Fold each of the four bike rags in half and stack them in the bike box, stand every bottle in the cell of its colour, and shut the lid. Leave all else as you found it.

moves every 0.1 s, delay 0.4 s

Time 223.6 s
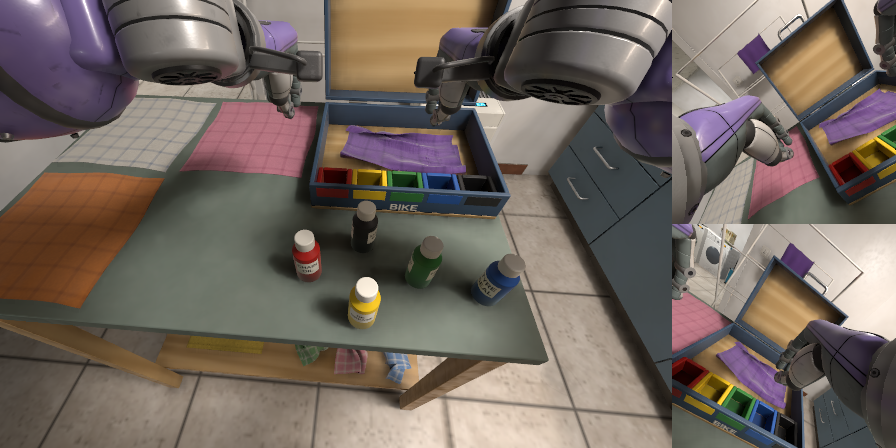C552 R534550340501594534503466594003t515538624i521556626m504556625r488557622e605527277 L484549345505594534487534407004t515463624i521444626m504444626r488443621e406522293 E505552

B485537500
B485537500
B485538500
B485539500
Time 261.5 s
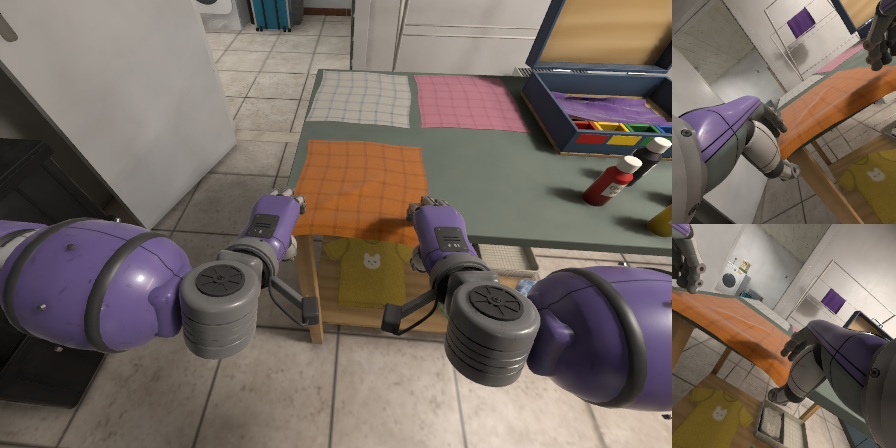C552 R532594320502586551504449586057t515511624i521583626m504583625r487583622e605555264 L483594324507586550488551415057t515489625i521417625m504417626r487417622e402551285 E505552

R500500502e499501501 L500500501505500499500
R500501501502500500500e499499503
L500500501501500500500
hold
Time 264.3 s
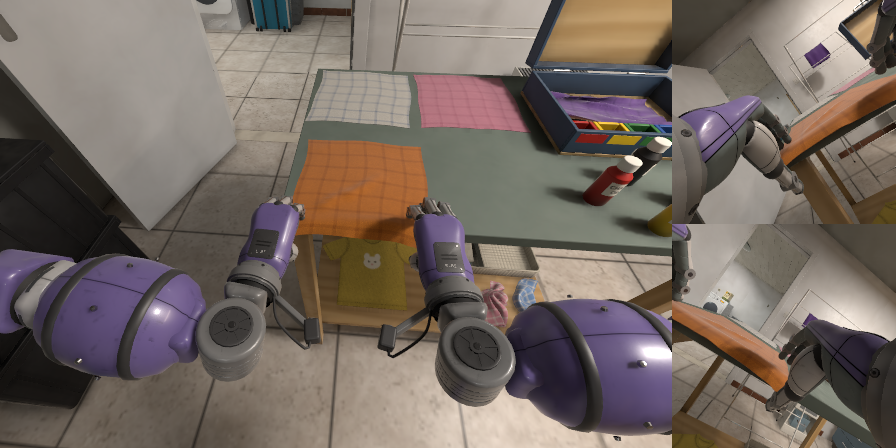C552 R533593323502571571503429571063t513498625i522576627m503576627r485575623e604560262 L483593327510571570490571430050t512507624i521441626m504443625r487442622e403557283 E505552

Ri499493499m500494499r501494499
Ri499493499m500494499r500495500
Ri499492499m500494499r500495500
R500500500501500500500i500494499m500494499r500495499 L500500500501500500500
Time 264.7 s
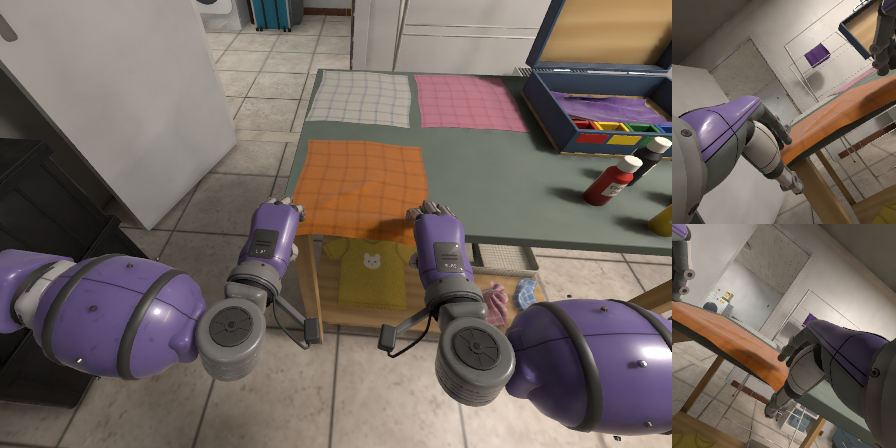C552 R533593323502571571503429571062t512493624i522571628m503570628r486568623e604560262 L483593327510571570490571430049t512507624i521443625m504443625r487442622e403557283 E505552

R500500501503500500500i500494499m501494499r501495499 L500500501503500500500e502499502
R500500502505500500500m501495499 L500501501504500499500
R500501502506500500500i500498499 L500501502506500499500
R501502501506500499500 L500502501506500499500
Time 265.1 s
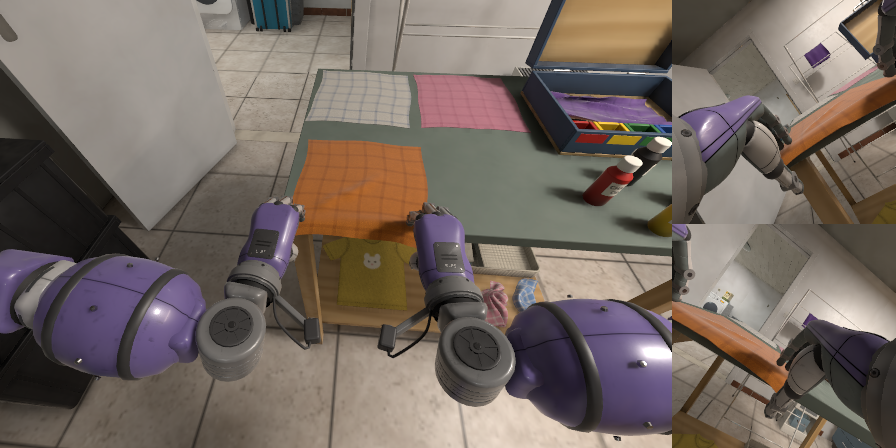C552 R533593323502571571503429571054t512493624i521561627m503563627r487562623e604560262 L483593327510570570490571430049t512507624i521443625m504443625r487442622e403557283 E505552

R500503500507500499500 L501502501507500499500
R500503500506500500500 L500503500507500499500
R500503500505500500500 L500503500505500499500
R500503500504500500500 L500503500503500500500
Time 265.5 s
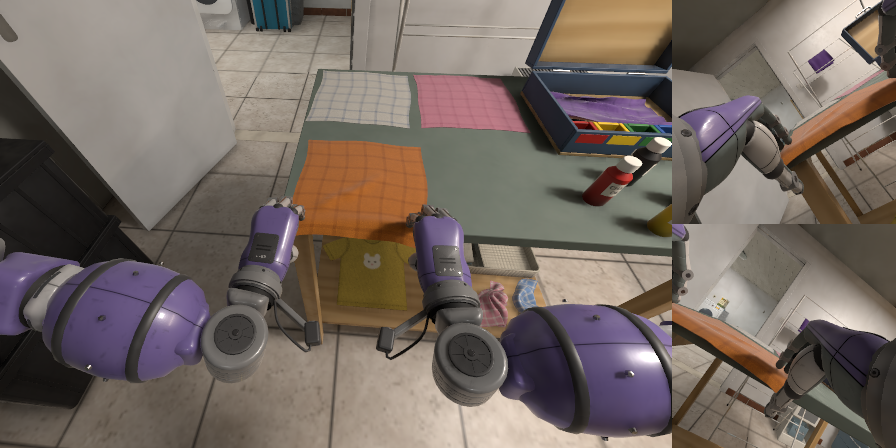C552 R533594324503565576502424565049t512493624i521557626m504557626r488558622e604561262 L483594328510565575491576436049t512507624i521443625m504443625r487442622e404558283 E505552

R500504500 L500504500502500500500
hold
hold
hold
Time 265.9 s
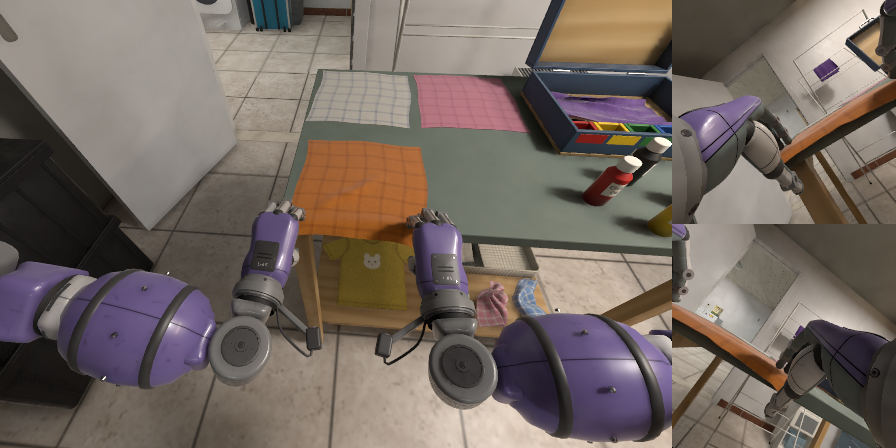C552 R533595324503558581502419558049t512493624i521557625m504557626r488558622e603564261 L483594328511558580492581442049t512507624i521443625m504443625r487442622e405561282 E505552

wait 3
Lt501494500
Lt502487502
Lt502483502
Lt502484501
Lt502483500
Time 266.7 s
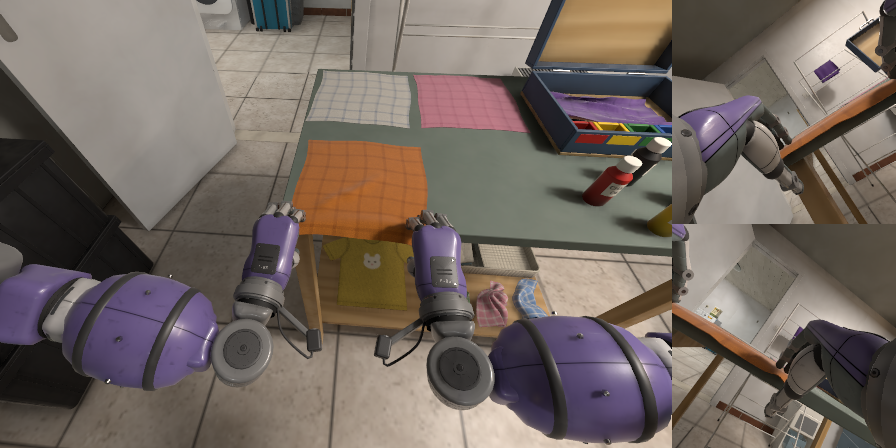C552 R533595324503558582502418558049t512493624i521557625m504557626r488558622e602565261 L483595328511557581492582443049t512507624i521443625m504443625r487442622e405562282 E505552

Lt502483499
Lt502485499
hold
hold
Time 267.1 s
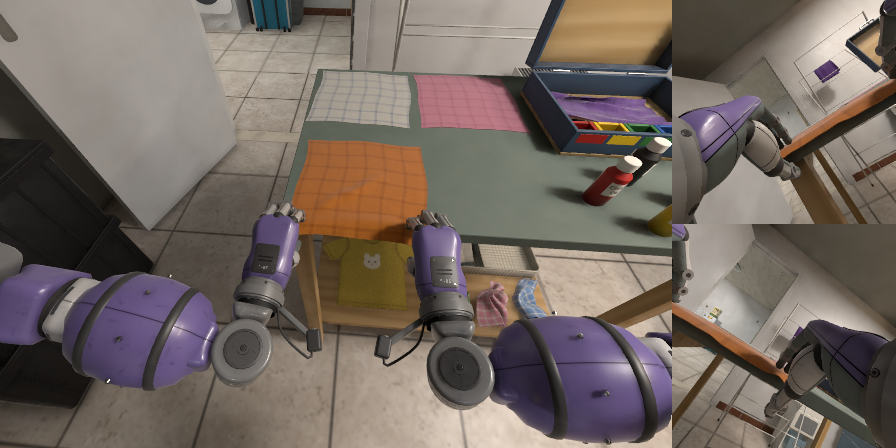C552 R533595324503558582502418558049t512493624i521557625m504557626r488558622e602565261 L483595328511557581492582443031t515489626i521443625m504443625r487442622e405562282 E505552

hold
Rt500499499
Rt501504500
Rt502519503
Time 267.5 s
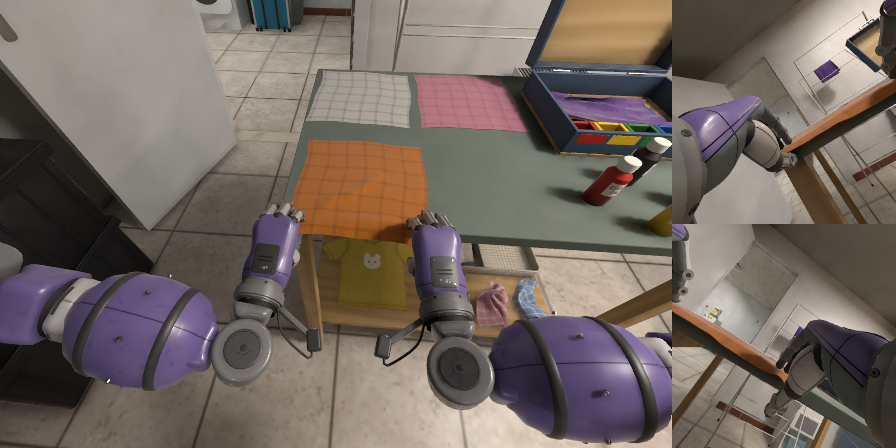C552 R533595324503558582502418558049t512493624i521557625m504557626r488558622e602565261 L483595328511557581492582443014t517472625i521443625m504443625r487442622e405562282 E505552

Rt502517502
Rt502517501
Rt502514500
Rt502513499
Rt502513498
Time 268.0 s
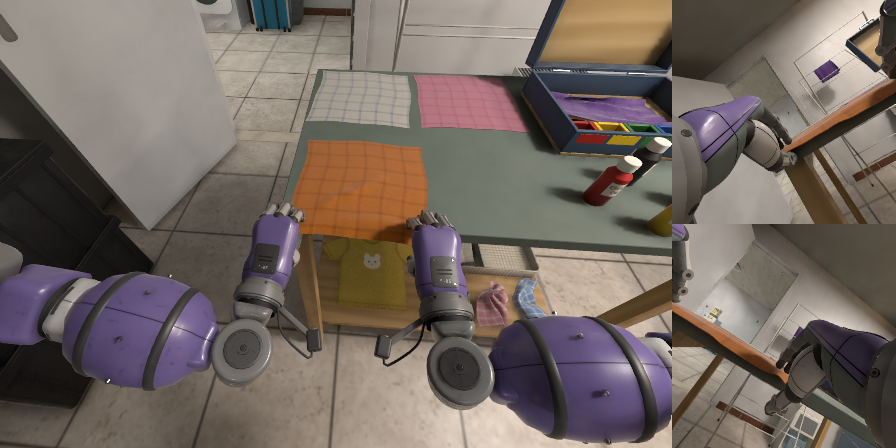C552 R533595324503558582502418558044t513498625i521557625m504557626r488558622e602565261 L483595328511557581492582443014t517472625i521443625m504443625r487442622e405562282 E505552

Rt501509498
hold
hold
hold
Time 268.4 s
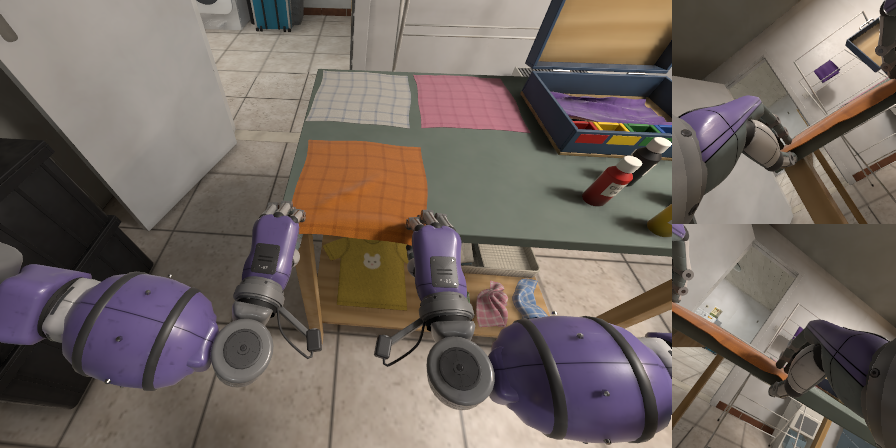C552 R533595324503558582502418558023t516519626i521557625m504557626r488558622e602565261 L483595328511557581492582443014t517472625i521443625m504443625r487442622e405562282 E505552

R500499499t498506500i500495500m500494499r500495500 L500500499t498494500i500504500m500505500r500505500
L500499498
R500498498t498506500i500495500m500494499r500494500 L500498498t498494499i500504500m500506499r500505500
R499499497t500505500i500494499m500493499r500494500 L500499498t499493500i500505500m500507499r501505500
R499499497t500505500i500494499r500494500 L500499497i500505500m500507499r500505500
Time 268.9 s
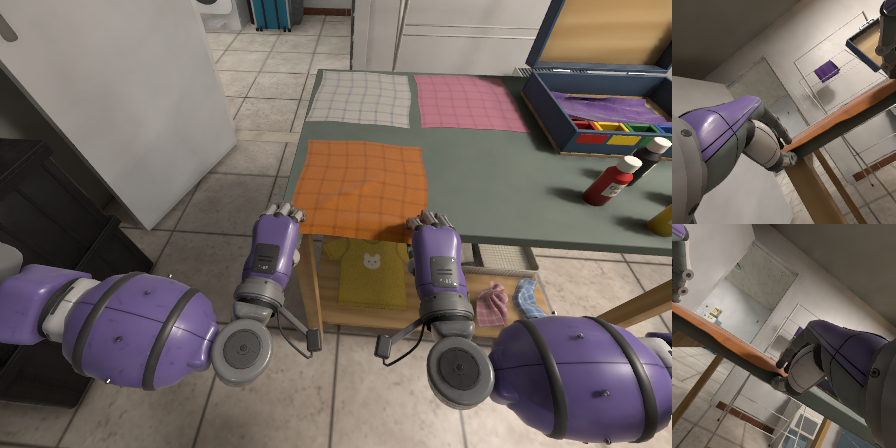C552 R533595324503558582502418558014t517528624i521557625m504557626r488558622e602565261 L483595328511557581492582443013t517471625i521443625m504443625r487442622e405562282 E505552

R499499497t500505500i500494499m500493499 L500499497t500495500i500506499m500507499r500505500
Rt500506499i499494498m500497498 L500499498t500492499i500506498m500503498
Rt500508499i499497499 Lt500490499
Rt500504499i499496499m500496498 Lt500491497i499505498m501506497
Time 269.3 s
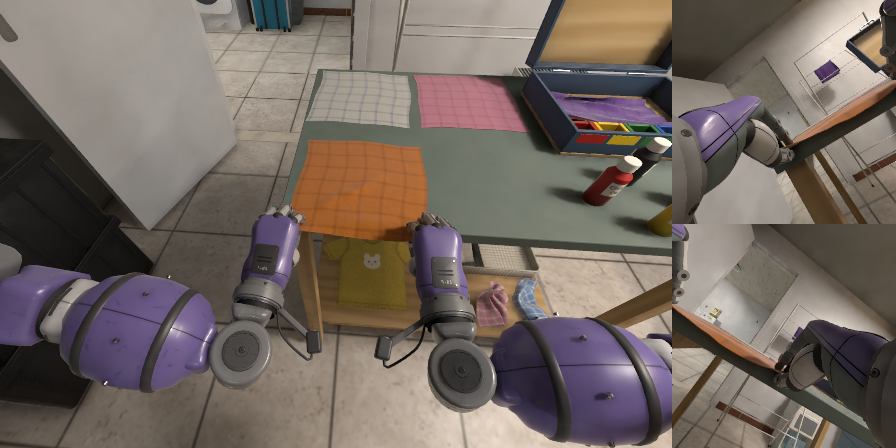C552 R533594323503557582502418557003t515534625i522553626m504553627r487550622e603565261 L483595327511557581492582443002t515465625i521447626m504447627r487449622e405562282 E505552

Rt501510497i499492497m500494498 Lt501485495i498509497m501508497
R500500500t501516494i498488495m501491497 Lt502479492i498513495m501510496
Rt502521492i498487495m501491496 Lt502478492
Rm501491496 Lm501509496
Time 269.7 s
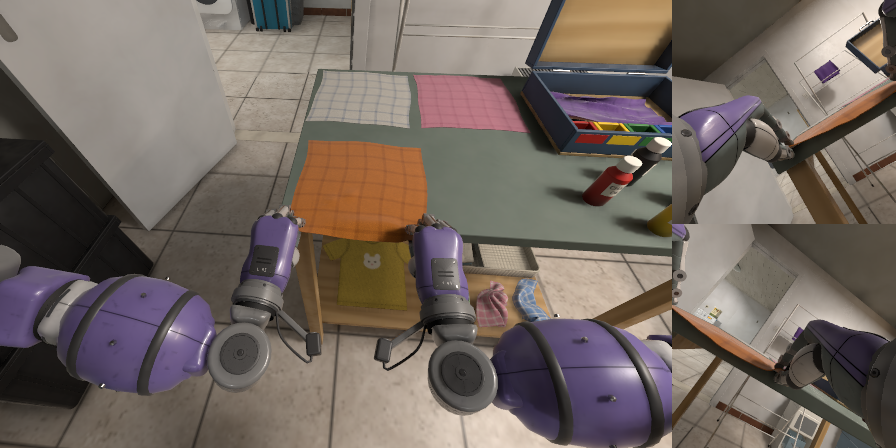C552 R533594322503558582502418558001t515537625i522553626m504552626r488547622e603565260 L483594327511557581492582443000t515463626i522449626m503448627r487453622e405562282 E505552

Ri499487495 Li498513495
hold
Lt502477491m502509496
hold
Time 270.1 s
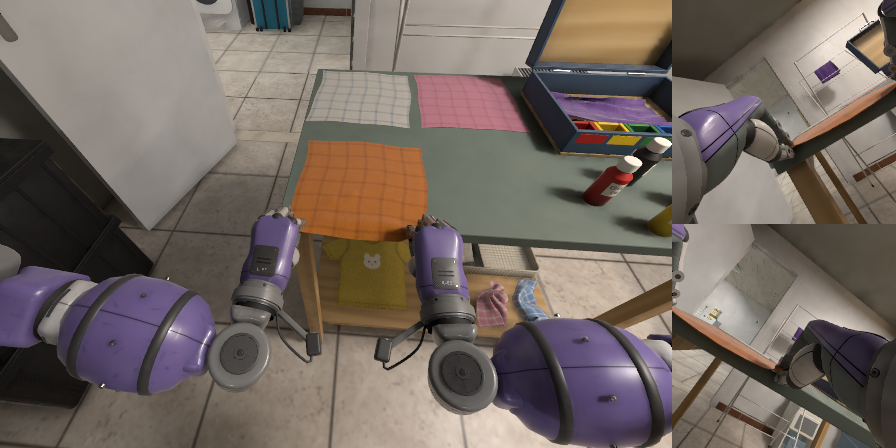C552 R532594323503557582502418557000t514536625i520551626m503550627r488547622e603565260 L483594327511557581492582443000t515463626i522450626m503450627r487453622e405562282 E505552

hold
R501500500 L500500500
R501494500498500500500 L501493501498500500500
R501486502496500500500e504490505 L501485503495500501500e496488505
R501476506493501500500e506483508 L500476506493500501500e494481508
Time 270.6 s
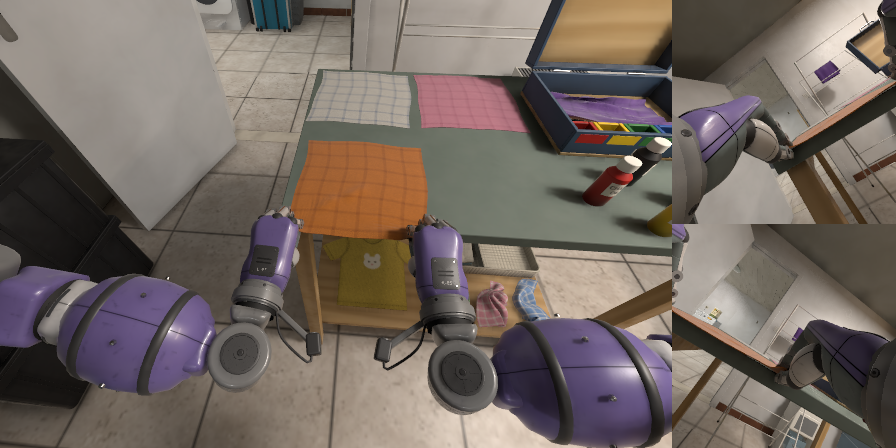C552 R532594323503557582502418557000t514536625i520551626m503550627r488547622e603565260 L483594327511557581492582443000t514464626i520451625m504450627r487453622e405562282 E505552

R501469510490501500500e506479509 L500469510491500501500e493476508
R501465512488500500500e507475510 L501464513489500501500e493472509
R501462514488500501500e506471512 L501461514488500502500e495469510
R501460515488500501500e504470513 L501461514488500502500e496468510
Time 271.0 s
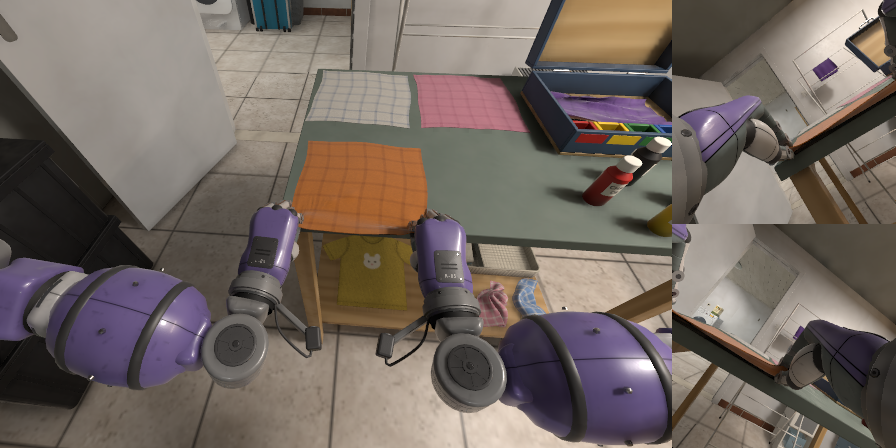C552 R532590323503561579502421561000t514536625i520550625m503550627r488547622e603563261 L483590327511561578491579439000t514464626i520451625m504451627r487453622e404560283 E505552

R501460514488500500500e502469513 L501461514488500502500e498468509
R501461513489500500500e501469512 L501461514489500502500e499468508
R501462512489500500500e500469511 L501462513489500501500e500468507
R502463512489500500500e498470510 L501462512489500501500e502470506
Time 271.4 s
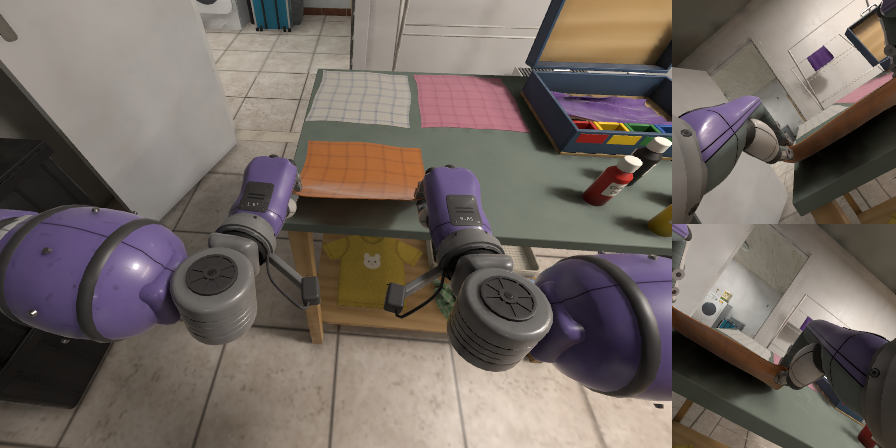C552 R533575328502573568503432573000t514536625i520550625m503550627r488547622e606552266 L484575332510573568490568428000t514464626i520451625m504451627r487453622e402548286 E505552

R502463512490500500500e497471510 L501462512490500501500e503471504
R501462512490500501500e495472509 L501462512490500502500e503472505
R501461512490500501500e494473509 L500462511490500502500e505473504
R501462511491500500500e492474509 L501462510491500501500e507475504
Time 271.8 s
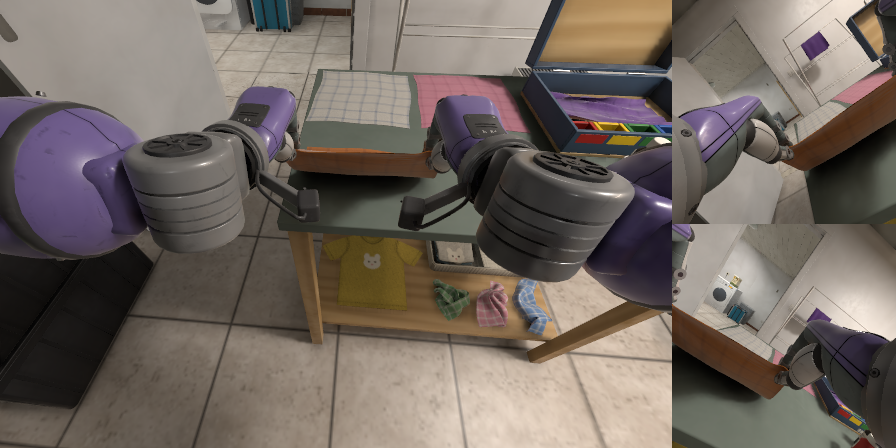C552 R533558333502583555503445583000t514536625i520550625m503550627r488547622e606539271 L484559338508583555489555417000t514464626i520451625m504451627r487453622e401534290 E505552

R501462510491500500500 L501461510492500501500e509475505
R501461509492500500500 L500461510492500501500
R501460509493500500500 L501461509492500501500
R500460508493500500500 L501461508493500501500
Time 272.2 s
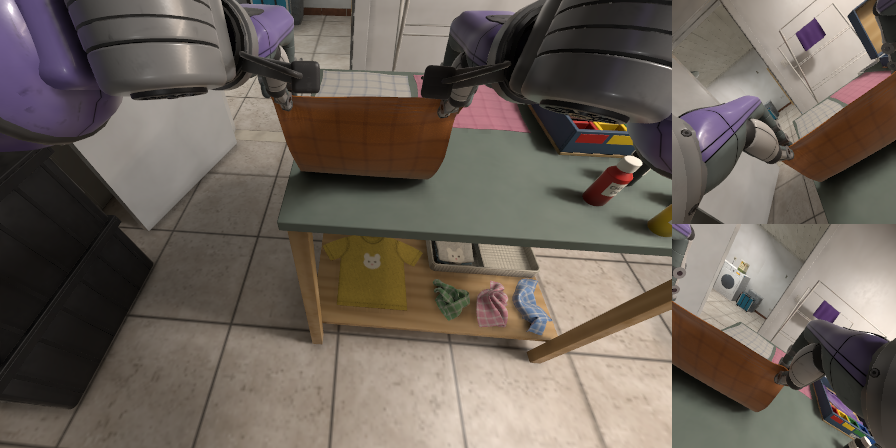C552 R534542338502591542503458590000t514536625i520550625m503550627r488547622e604527275 L485542342506591542487542410000t514464626i520451625m504451627r487453622e403522292 E505552

R500461508493500501500 L501461508493500501500
R500465508494500501500 L500464508494500501500
R501470507495500500500e488479504 L500470506495500501500e512480501
R501477505496500500500 L501478505497500501500
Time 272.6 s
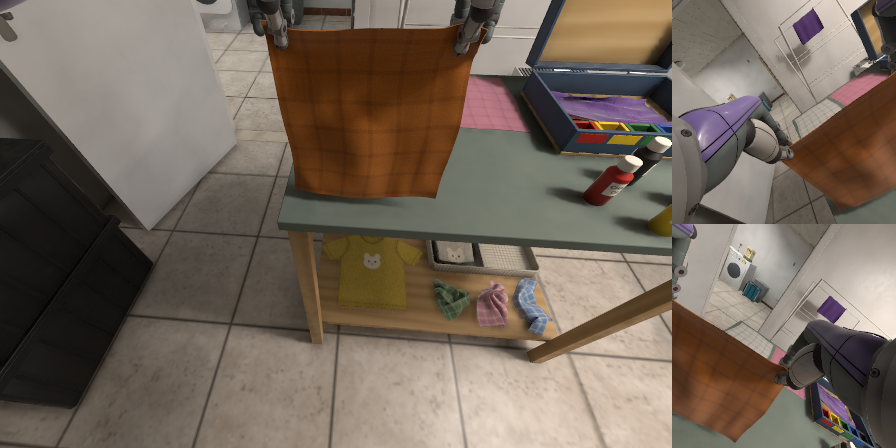C552 R534525342502595531503469595000t514536625i520550625m503550627r488547622e600516279 L485525346505595531487531406000t514464626i520451625m504451627r487453622e408512294 E505552

R501484503497500500500 L500484503498500500500
R500492502 L500492502
L500498501
hold
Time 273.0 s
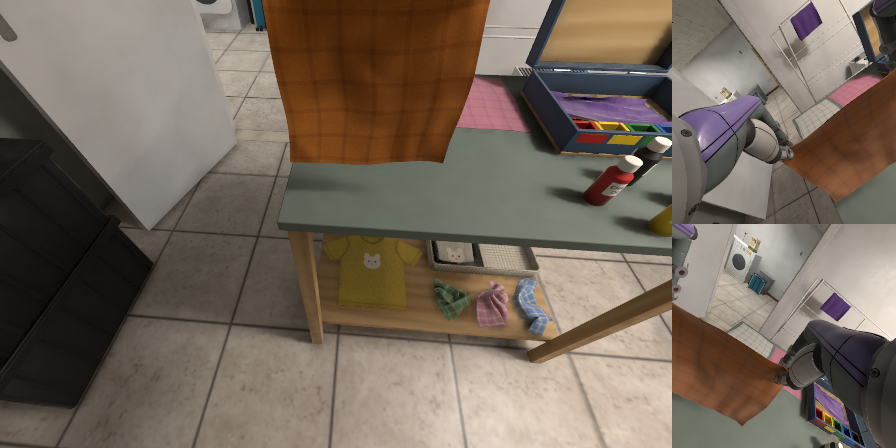C552 R534511344501597523503477597000t514536625i520550625m503550627r488547622e594507282 L485511348503597522486523404000t514464626i520451625m504451627r487453622e414503295 E505552

hold
hold
hold
hold
